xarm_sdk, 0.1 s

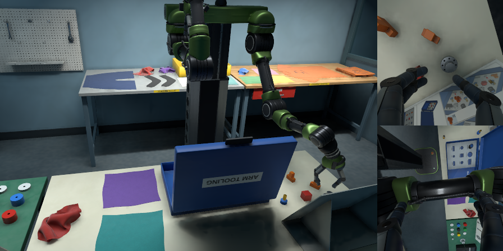R 264 -215 668, 0 0 -100, 100 0 0, 126, tips 0 -75 146, 12 74 147, -12 74 147. L 688 346 90, -1 0 -100, 57 82 0, 47, tips 0 32 145, 12 -32 146, -12 -32 146. Base. Camera 1546 -503 864, -87 21 -44, 21 98 3
right.set_servo_cartesian([264.1, -215.1, 667.7, 180.0, 0.0, 90.0])
right.set_gripper_position(850)
right.move_thumb(0.0, -74.8, 145.6)
right.move_index(11.5, 73.6, 146.7)
right.move_middle(-11.5, 73.6, 146.7)
left.set_servo_cartesian([687.6, 345.9, 89.8, -179.7, -0.3, 145.4])
left.set_gripper_position(318)
left.move_thumb(0.0, 32.3, 144.8)
left.move_index(11.5, -31.9, 146.1)
left.move_middle(-11.5, -31.9, 146.4)
base.move(0.0, 0.0, 0.0)

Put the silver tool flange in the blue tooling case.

right.set_servo_cartesian([264.0, -215.1, 667.7, 180.0, 0.0, 90.0])
left.set_servo_cartesian([695.9, 369.7, 82.6, -180.1, -0.1, 145.4])
left.set_gripper_position(319)
left.move_thumb(0.0, 32.1, 144.7)
left.move_index(11.5, -32.0, 146.1)
left.move_middle(-11.5, -32.1, 146.4)
base.move(0.0, -0.1, 0.0)
